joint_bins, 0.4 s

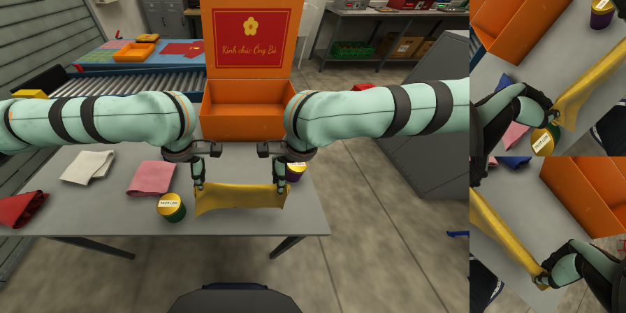R joints 112 64 -85 126 123 -94 113, 407 -108 124, -50 0 -86, 86 0 -50, 2, tips 13 24 106, 18 39 104, 3 38 105. L joints 98 58 -68 124 126 -110 123, 408 92 124, -50 -1 -86, -86 1 50, 0, tips 21 -36 103, 19 -52 105, 6 -44 104. Torso joints 149. Base. Head 0 36. Camera 213 0 473, 64 0 -77, 0 -100 0

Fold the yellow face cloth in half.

128 128 128 128 128 128 128 0 128 128 128 128 128 128 128 128 128 128 128 128 128 128 128 128 0 128 128 128 128 128 128 128 128 128 128 128 128 128 128 128
